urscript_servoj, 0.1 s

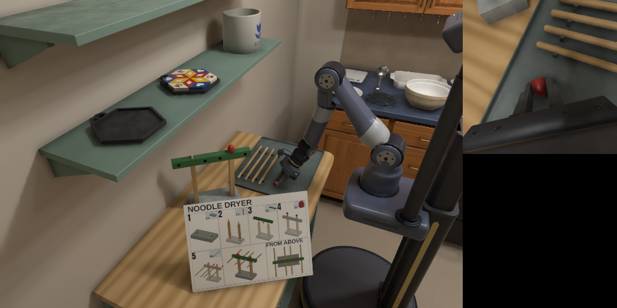R joints 4 51 116 -59 -26 -160, 474 56 872, 46 35 -82, 61 -79 0, 26. Torso joints 582. Base. Camera 142 1182 1865, 37 -73 -58, -90 -44 -2
servoj([0.0706, 0.8916, 2.0172, -1.0276, -0.4612, -2.7910])
rq_move(196)
set_torso([0.582])
set_base([0.000, 0.000, 0.0000])

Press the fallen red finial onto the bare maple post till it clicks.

servoj([0.0701, 0.8890, 2.0185, -1.0293, -0.4606, -2.7885])
rq_move(219)
set_base([0.000, 0.000, 0.0001])
